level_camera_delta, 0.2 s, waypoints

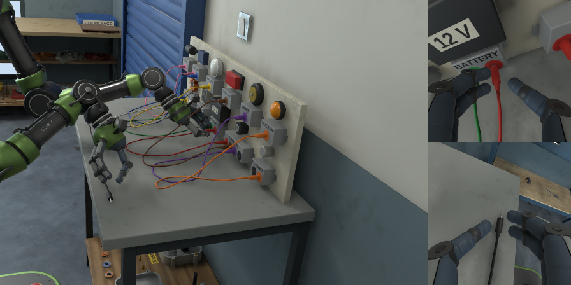R -206 531 967, 23 57 -79, -76 -40 -51, 20, tips 0 -19 145, 12 18 146, -12 18 146. L 20 529 1345, 74 57 36, 13 40 -91, 21, tips 0 20 145, 12 -19 147, -12 -19 147. Base. Camera 580, 4 39 92, 100 -9 0

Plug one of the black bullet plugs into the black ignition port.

R500500500500500500499t500501500i500500500m500500500 L498500500501500499499t500500500i500502499m500501500
